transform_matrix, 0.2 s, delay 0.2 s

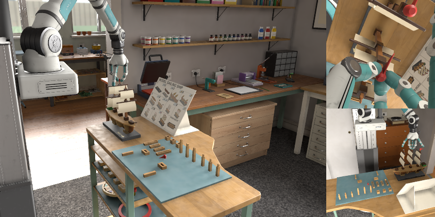R 488 400 327, 4 5 -100, 93 -37 2, 7, tips 0 -12 145, 98 -32 142, 7 10 146, -7 9 146, -89 -29 146. Base. Camera -27 -1207 703, 42 85 -31, 90 -44 2
matrix: 0.370 0.928 0.042 0.488 0.927 -0.372 0.053 0.400 0.065 0.019 -0.998 0.327; gripper: 0.007; thumb: 0.000 -0.012 0.145; index: 0.098 -0.032 0.142; middle: 0.007 0.010 0.146; ring: -0.007 0.009 0.146; little: -0.089 -0.029 0.146
base: 0.000 0.000 0.000

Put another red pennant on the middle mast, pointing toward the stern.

matrix: 0.362 0.931 0.041 0.488 0.930 -0.364 0.052 0.400 0.064 0.019 -0.998 0.323; thumb: 0.000 0.012 0.129; index: 0.100 -0.033 0.140; middle: -0.007 -0.009 0.131; ring: 0.008 -0.008 0.132; little: -0.090 -0.029 0.145
